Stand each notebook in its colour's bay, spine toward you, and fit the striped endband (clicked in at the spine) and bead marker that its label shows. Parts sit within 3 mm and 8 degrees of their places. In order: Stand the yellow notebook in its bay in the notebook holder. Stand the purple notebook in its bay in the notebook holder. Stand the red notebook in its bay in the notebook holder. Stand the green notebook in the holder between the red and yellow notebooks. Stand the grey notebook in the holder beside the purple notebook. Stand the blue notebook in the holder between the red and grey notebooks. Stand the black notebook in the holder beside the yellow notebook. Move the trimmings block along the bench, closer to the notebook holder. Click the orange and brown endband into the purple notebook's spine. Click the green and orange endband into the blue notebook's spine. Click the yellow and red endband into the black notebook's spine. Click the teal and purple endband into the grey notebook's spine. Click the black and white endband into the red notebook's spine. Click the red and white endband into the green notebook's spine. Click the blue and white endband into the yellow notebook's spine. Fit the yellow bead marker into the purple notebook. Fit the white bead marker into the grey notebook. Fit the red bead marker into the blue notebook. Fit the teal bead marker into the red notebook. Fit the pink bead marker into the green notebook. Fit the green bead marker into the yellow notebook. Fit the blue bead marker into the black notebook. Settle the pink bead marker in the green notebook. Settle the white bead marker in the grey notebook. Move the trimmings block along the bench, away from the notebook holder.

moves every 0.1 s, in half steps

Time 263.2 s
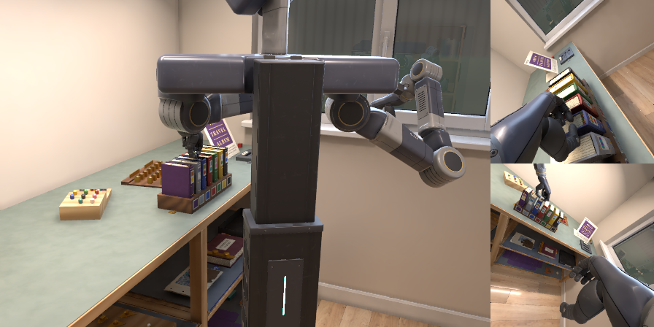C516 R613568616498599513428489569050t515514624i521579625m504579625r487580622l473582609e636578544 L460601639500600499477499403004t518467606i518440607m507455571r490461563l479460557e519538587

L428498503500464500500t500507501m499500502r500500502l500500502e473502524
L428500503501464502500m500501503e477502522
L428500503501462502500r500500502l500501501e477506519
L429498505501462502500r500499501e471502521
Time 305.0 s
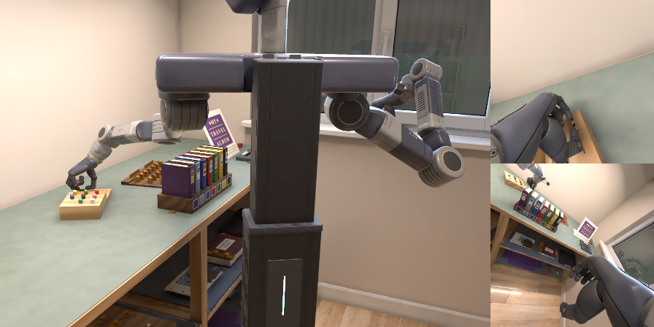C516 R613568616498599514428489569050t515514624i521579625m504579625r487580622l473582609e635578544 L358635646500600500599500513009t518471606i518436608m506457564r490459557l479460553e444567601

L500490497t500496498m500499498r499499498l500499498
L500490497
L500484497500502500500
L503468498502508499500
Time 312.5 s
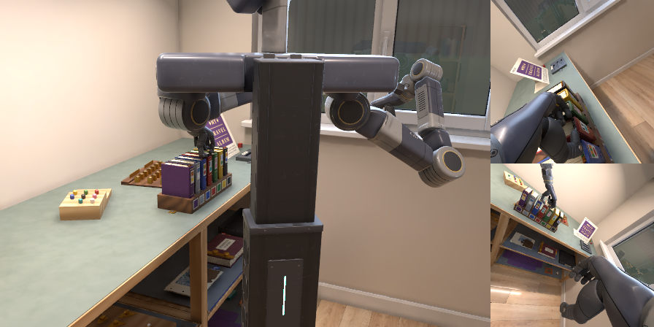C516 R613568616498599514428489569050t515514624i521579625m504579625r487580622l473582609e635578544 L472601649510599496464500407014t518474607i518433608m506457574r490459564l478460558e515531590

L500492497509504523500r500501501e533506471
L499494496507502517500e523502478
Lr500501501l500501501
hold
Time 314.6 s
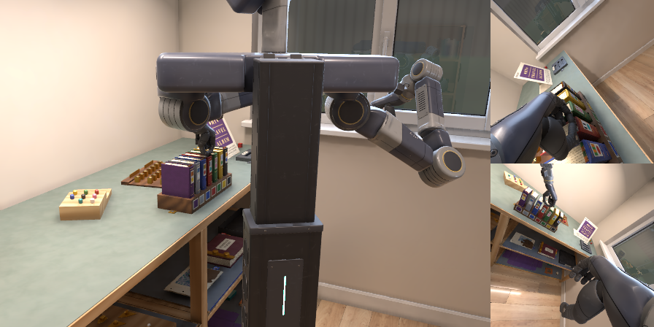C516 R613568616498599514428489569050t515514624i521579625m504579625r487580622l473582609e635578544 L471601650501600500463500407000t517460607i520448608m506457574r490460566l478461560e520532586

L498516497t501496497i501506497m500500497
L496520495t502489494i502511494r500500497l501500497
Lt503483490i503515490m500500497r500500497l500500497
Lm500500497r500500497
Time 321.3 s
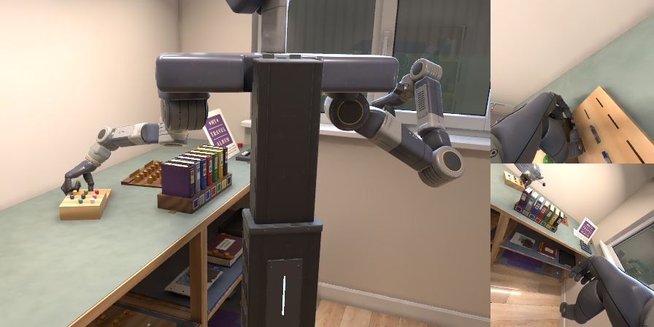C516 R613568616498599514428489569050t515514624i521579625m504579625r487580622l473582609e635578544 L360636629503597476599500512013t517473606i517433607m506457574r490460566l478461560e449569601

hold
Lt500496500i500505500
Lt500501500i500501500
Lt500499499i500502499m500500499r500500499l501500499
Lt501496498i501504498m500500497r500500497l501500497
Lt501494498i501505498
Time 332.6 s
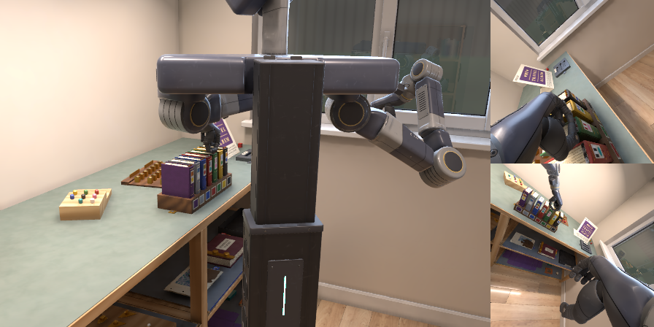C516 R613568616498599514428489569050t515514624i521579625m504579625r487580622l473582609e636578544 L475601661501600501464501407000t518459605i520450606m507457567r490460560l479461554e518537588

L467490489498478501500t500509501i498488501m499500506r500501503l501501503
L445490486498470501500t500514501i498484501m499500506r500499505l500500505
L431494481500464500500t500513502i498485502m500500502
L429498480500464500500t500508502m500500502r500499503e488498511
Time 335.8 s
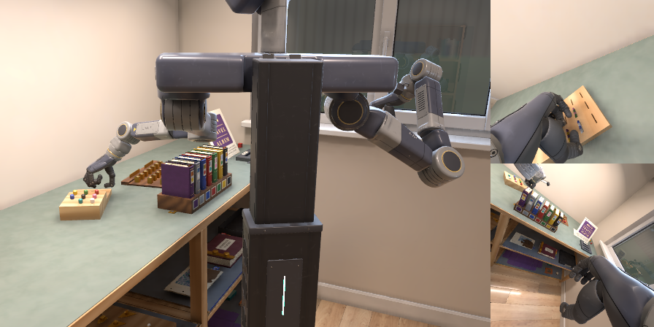C516 R613568616498599514428489569050t515514624i521579625m504579625r487580622l473582609e635578544 L377631639500600500599500512014t517474606i517432608m506457574r490460566l479461559e471566604

L500502497
hold
hold
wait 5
L497506500
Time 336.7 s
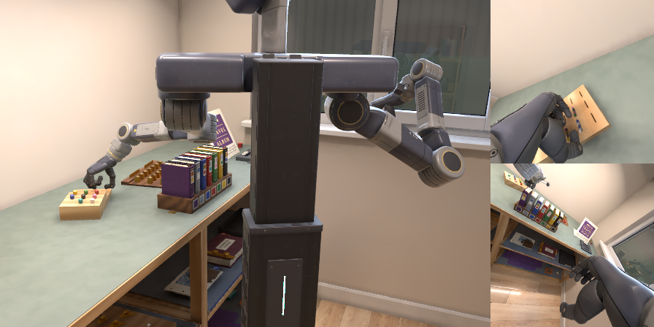C516 R613568616498599514428489569050t515514624i521579625m504579625r487580622l473582609e635578544 L377632639500600500599500513014t517474606i517432608m506457574r490460566l479461559e471566604

L498512501
L498516501
L500516500
L499514498
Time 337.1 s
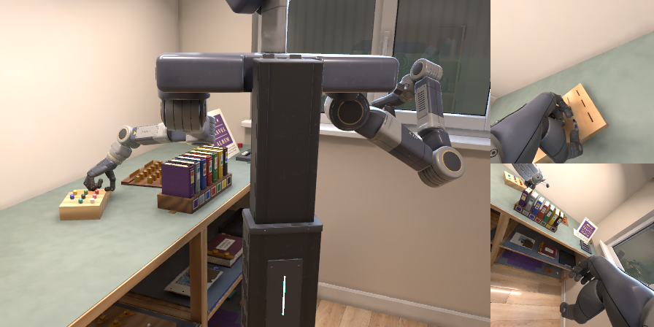C516 R613568616498599514428489569050t515514624i521579625m504579625r487580622l473582609e635578544 L377635640500600500599500513014t517474606i517432608m506457574r490460566l479461559e470568603

L499512498
L500514497
L500516497
L502516499t501495500i500503501
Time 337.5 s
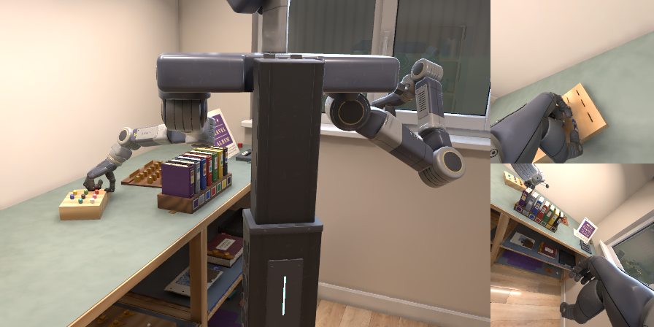C516 R613568616498599514428489569050t515514624i521579625m504579625r487580622l473582609e635578544 L376635640498600500599502513013t517474606i518433606m506457574r490460566l479461559e469569603

Li500503502
Lt501500500
Lt500501500i500503502
Li500503501
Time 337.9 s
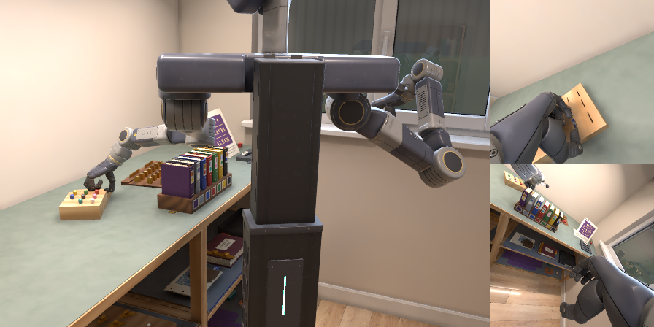C516 R613568616498599514428489569050t515514624i521579625m504579625r487580622l473582609e635578544 L376635640498600500599502513012t517473607i518435606m506457574r490460566l479461559e469569603

Li500503502
Li500503502
Li500503502
Lt500499499i499498501
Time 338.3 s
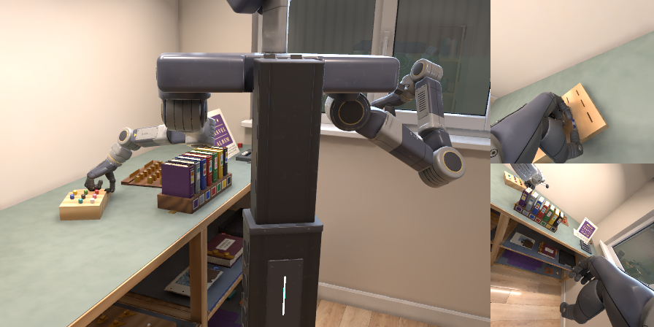C516 R613568616498599514428489569050t515514624i521579625m504579625r487580622l473582609e635578544 L376636640498600500599502513011t517474607i518438606m506457574r490460566l479461559e469570603

Lt500496498i500501500m500500499r500500499
Lt501494498i501503500m500500497r500500497l501500497
Lt501494498i501504499
Lm500500497r500500497
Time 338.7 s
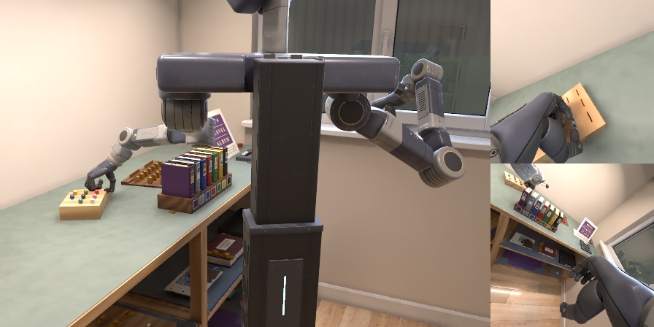C516 R613568616498599514428489569050t515514624i521579625m504579625r487580622l473582609e635578544 L376636640498600500599502513010t518472606i518437606m506457572r490460564l479461557e469570603

Lm500500497r500500497l501499497
Lt500496498m500500497
Lm500500497r500500497
Lm500500497r500500497l500500498
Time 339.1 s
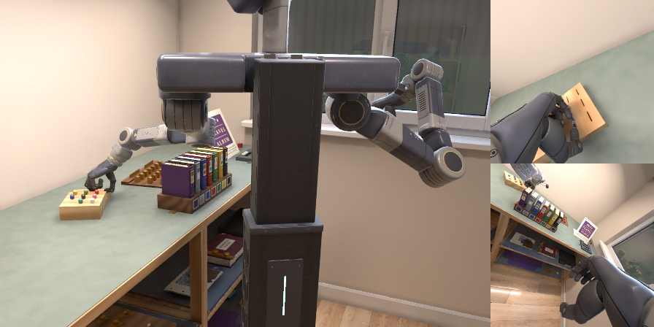C516 R613568616498599514428489569050t515514624i521579625m504579625r487580622l473582609e635578544 L377636640498600500599502513009t518471606i518436606m506457568r490460561l479460554e469569603

L499512498
L499510498m500500497r500499497l500500498
L499508498
L499504498
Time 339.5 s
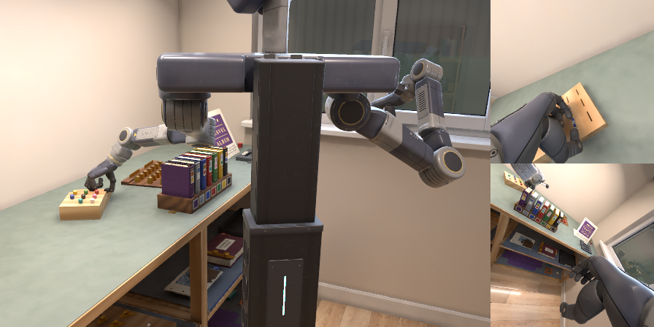C516 R613568616498599514428489569050t515514624i521579625m504579625r487580622l473582609e635578544 L377636640499600500599501513009t518471606i518437606m506457565r491459557l479460552e469569603

L499500498m500499498r499499499l500499499
L499496498
L499490498
L499486498t499496498i500507498m500499499r500499499l500499499
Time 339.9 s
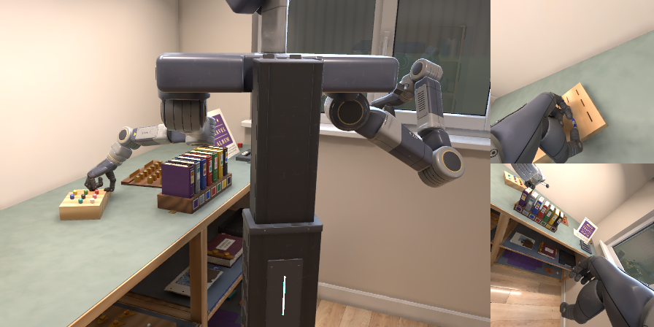C516 R613568616498599513428489569050t515514624i521579625m504579625r487580622l473582609e635578544 L377635640500600500599500513010t518471607i518437607m506456563r490458557l479459551e470569603

L500474497502506499500i501507497
L503458498502514496500r500499499e511466512
L520452503504522495500e527456513
L544458510504530495500e548456507
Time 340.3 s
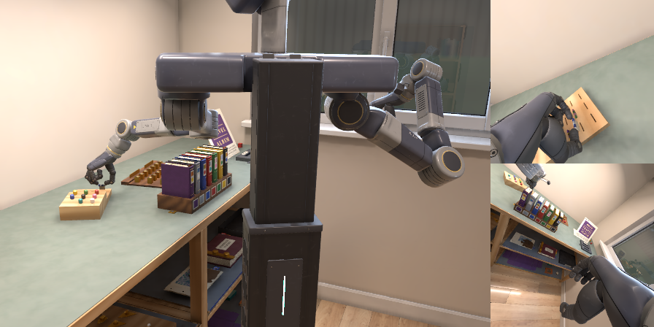C516 R613568616498599514428489569050t515514624i521579625m504579625r487580622l473582609e635578544 L378627641502600501600498503010t517471607i518437607m506455562r490457556l478458550e473562605

L563466516504534495500
L567468518504536495500
L566470519504536495500
L565472517504536492500e542456497
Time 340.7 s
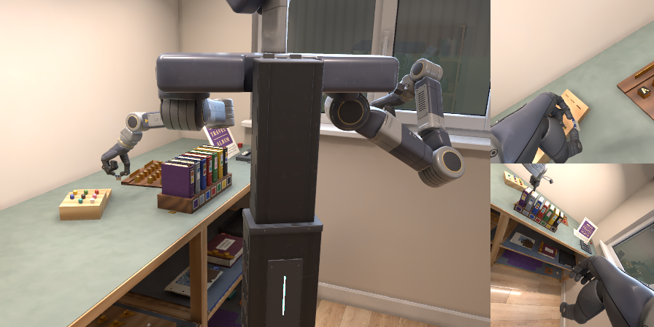C516 R613568616498599514428489569050t515514624i521579625m504579625r487580622l473582609e635578544 L393620645506600503597495476010t517471607i518437607m506455562r490457556l478458550e485554605

L565472517504536492500e535452497
L563470518505536494500
L564470520505538494500
L566470519502538493500
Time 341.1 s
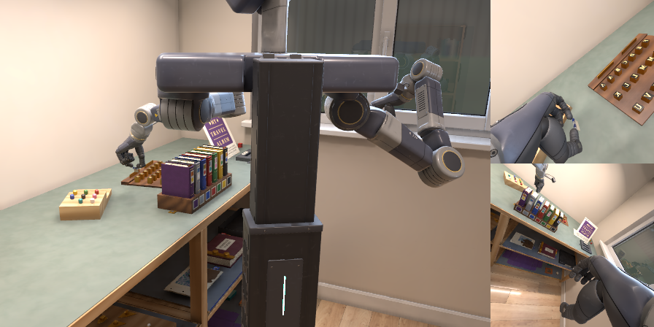C516 R613568616498599514428489569050t515514624i521579625m504579625r487580622l473582609e635578544 L408613650512599505586492450010t517471607i518437607m506455562r490457556l478458550e493545604

L566472519502536493500e526466491
L566472519505536494500e523466491
L566470519505536494500e520470490
L567468520504536492500e517468490
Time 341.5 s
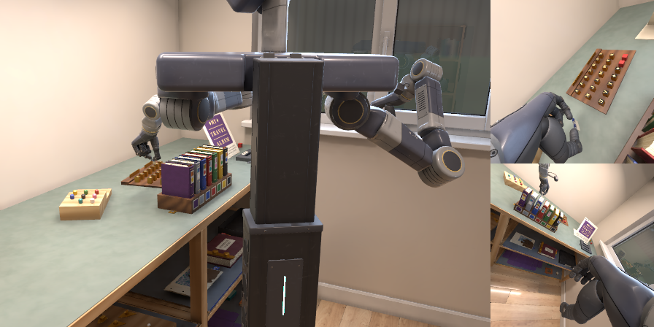C516 R613568616498599514428489569050t515514624i521579625m504579625r487580622l473582609e635578544 L423607654517598504569491428010t517471607i518437607m506455562r490457556l478458550e499538601

L567468520504536492500
L566470519505536494500
L566470519505536494500
L566470519504536492500e511476492
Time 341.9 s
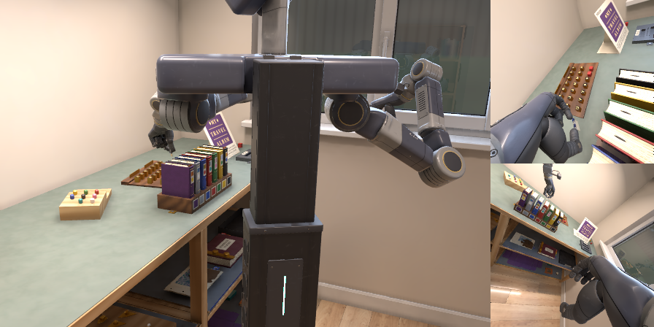C516 R613568616498599514428489569050t515514624i521579625m504579625r487580622l473582609e636578544 L438600659522597501547491412010t517471607i518437607m506455562r490457556l478458550e503532599

L567470520504536492500e505474494
L567470520505536494500e507478492
L566472519505536494500e505484494
L564470520505536494500e498478497
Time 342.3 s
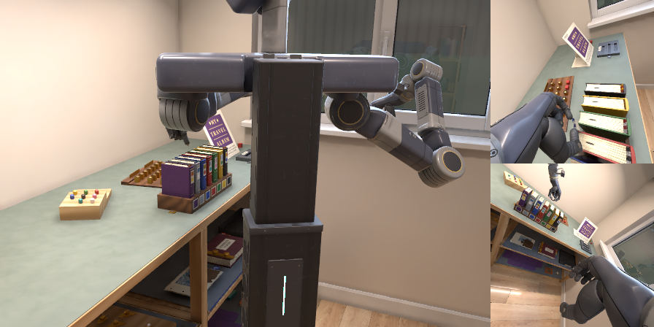C516 R613568616498599514428489569050t515514624i521579625m504579625r487580622l473582609e635578544 L453593664527596498520492402010t517471607i518437607m506455562r490457556l478458550e505527597

L564470520504536492500
L564468520504536492500
L563474518505536494500t500497498i501507496
L560484518505536494500
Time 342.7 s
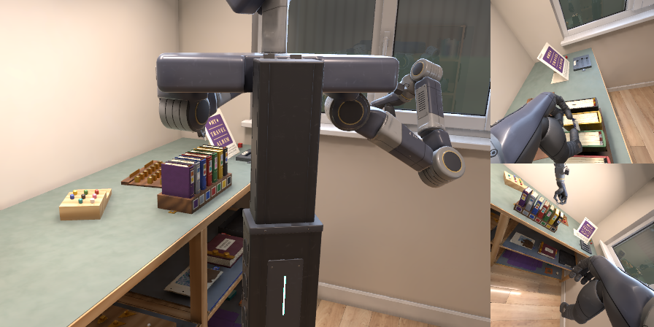C516 R613568616498599514428489569050t515514624i521579625m504579625r487580622l473582609e635578544 L468587668530595493492495400010t517471607i518437607m506455562r490457556l478458550e504524596

L553502515505536494500
L540528510504534492500e477514517
L525544507502528493500e476522518
L510544503502520496500e479526515
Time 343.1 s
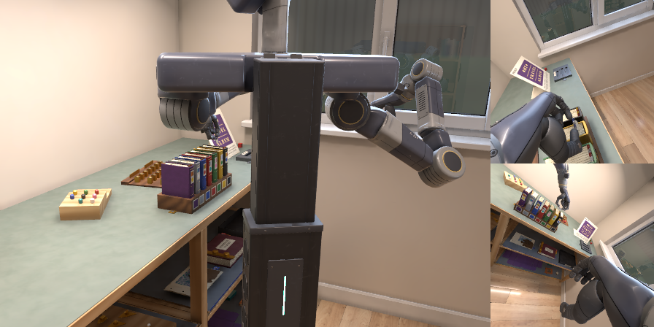C516 R613568616498599514428489569050t515514624i521579625m504579625r487580622l473582609e635578544 L478592671532594488468499405010t517471607i518437607m506455562r490457556l478458550e501527599

L502534499503512498500e485520511
L498514497
hold
hold
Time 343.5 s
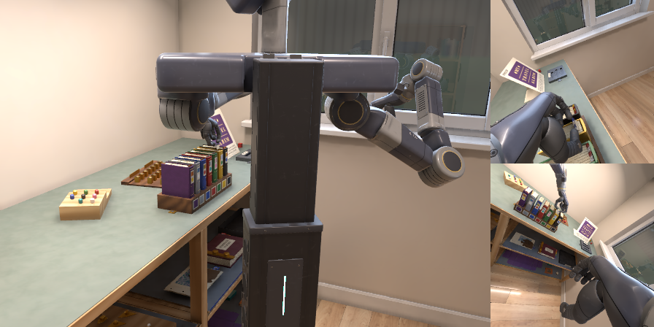C516 R613568616498599514428489569050t515514624i521579625m504579625r487580622l473582609e635578544 L478596671532594487462500407010t517471607i518437607m506455562r490457556l478458550e499530601

hold
hold
hold
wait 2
L502508499500498503500
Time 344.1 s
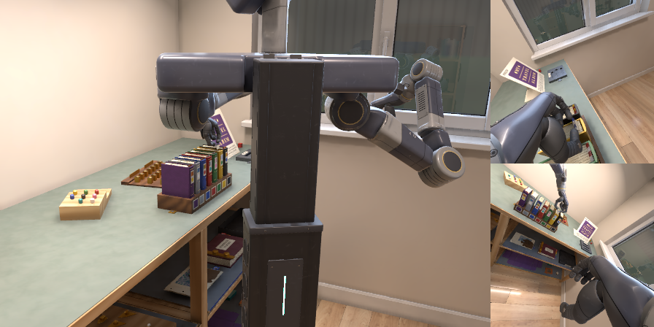C516 R613568616498599514428489569050t515514624i521579625m504579625r487580622l473582609e635578544 L478597671532594488463500407010t517471607i518437607m506455562r490457556l478458550e499530601

L504516499499494506500
L508512497
L511504495
L508504494
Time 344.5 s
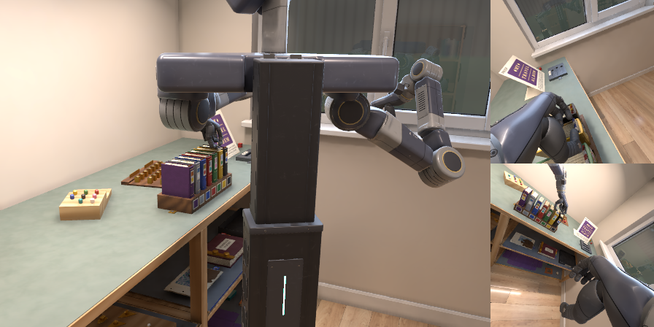C516 R613568616498599514428489569050t515514624i521579625m504579625r487580622l473582609e635578544 L480599671530595488465499406010t517471607i518438606m506455562r490457556l478458550e502531599

L502508496501500502500
L502508496505500514500t501495498i501503500
L504506495512500526500t501495499i500501502
L504504495512500526500t500499501i499499504m500502512r500502510l501503509
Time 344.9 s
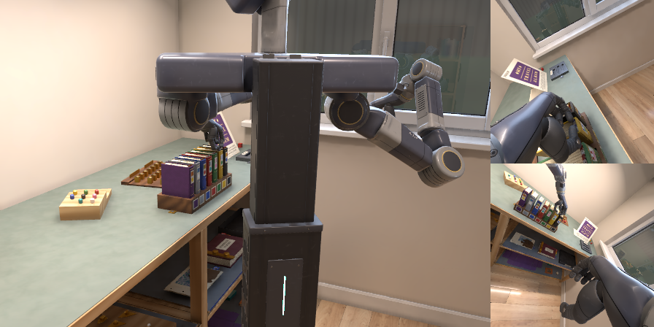C516 R613568616498599514428489569050t515514624i521579625m504579625r487580622l473582609e635578544 L481601671518598493465500406001t518465605i519443606m506455563r490457556l478458551e507532596

L499500496505500514500t500498502i500502503
Lt500497502i500503502
Li500504501r500500503
L497502500t500496500i500504500
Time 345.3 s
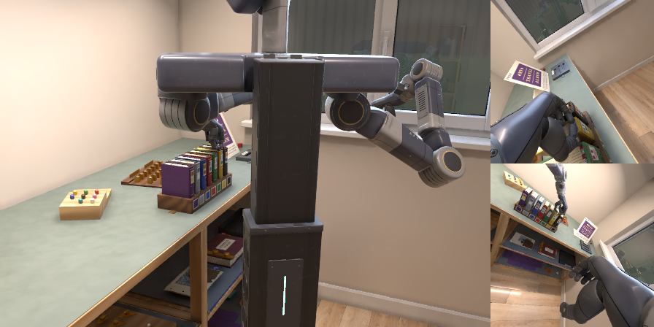C516 R613568616498599514428489569050t515514624i521579625m504579625r487580622l473582609e635578544 L480601671514599494465499406000t518462606i519447608m506457574r490459566l479461559e510533595

Li500503500
Lt499497500
L499498498t500496500
Lt500498500i500500501
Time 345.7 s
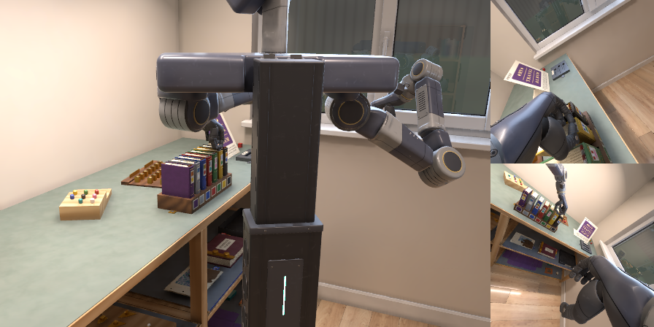C516 R613568616498599514428489569050t515514624i521579625m504579625r487580622l473582609e635578544 L481601671514599494465499406000t517460607i519448608m506457574r490460566l479461559e510533595

Lt501498498i501503498m500499500
L498500497t500496497i501506497m500500497r500500497l500499498
Lt501494496i501507496l501500497
Lt501495497i501506497r500500498l501500498
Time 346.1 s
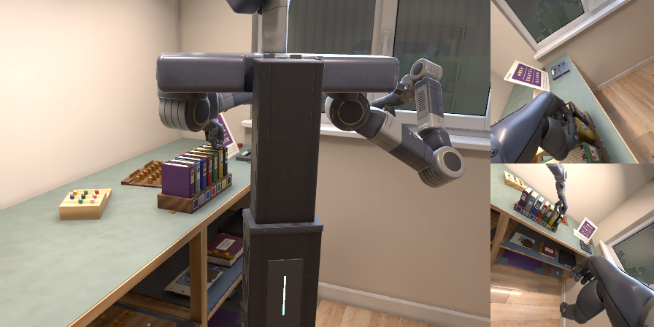C516 R613568616498599514428489569050t515514624i521579625m504579625r487580622l473582609e635578544 L480601671514599494465499406000t518460606i519449607m506457571r490460563l479461557e510533595

L500496497t500501500i500499499m500501500l501500500
L499492498t500509500i499488500m500500502r500500502l500500502
Lt500512500i498483500
L498498497t500513502i498485501r500500502
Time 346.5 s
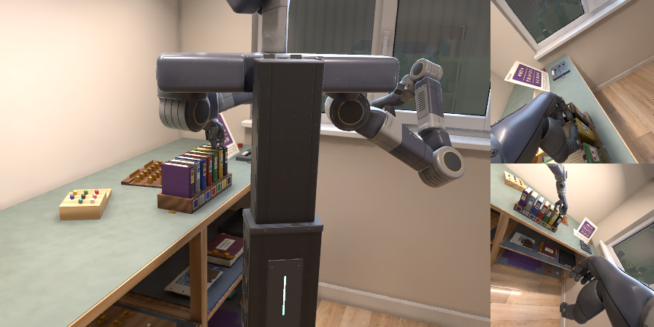C516 R613568616498599514428489569050t515514624i521579625m504579625r487580622l473582609e635578544 L481600671514599494465499406007t518469606i518437607m506457573r490460565l479461559e510533595

Lm500499502l500500501
Lt499504500r500500501
Lt500501499
Li500501500
L499498498502500503500t500499500
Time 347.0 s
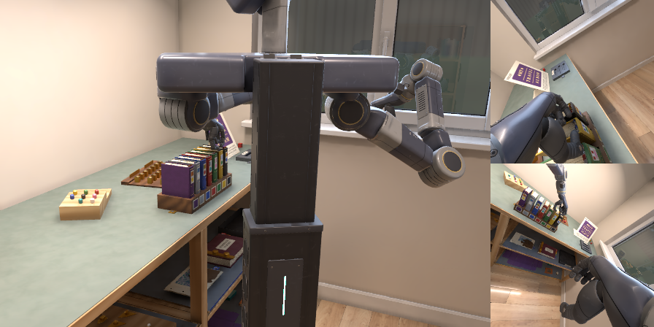C516 R613568616498599514428489569050t515514624i521579625m504579625r487580622l473582609e635578544 L481600671514599494465499406015t517474607i517432608m506456575r490460566l479461559e510533595

L499500498507504517500
L499500496512506526500t500495500i500505500
L501498494509504519500
L499498496503500508500i500505500
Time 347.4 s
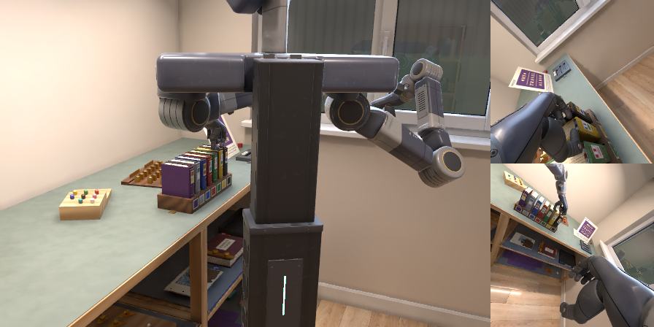C516 R613568616498599514428489569050t515514624i521579625m504579625r487580622l473582609e635578544 L480600671501600500463500407010t517471607i518436608m506456575r490460566l479461559e515535591

Lt500498500i501505500
L496504498t500498500i501505500
L498508497t500498500i501505500
L500512497t500497500i500505500
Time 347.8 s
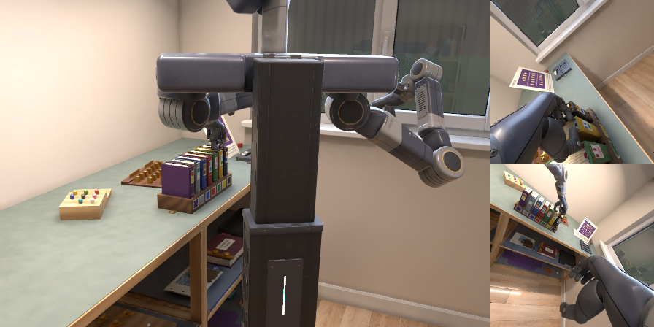C516 R613568616498599514428489569050t515514624i521579625m504579625r487580622l473582609e635578544 L480601671500600500463500407004t517468607i519442607m506456575r490460566l479461559e515535590

L499516496t500497500i500504501
L499520496t500497500i500504501
L498520497t500498501i500503501
Lt500498501i500503501
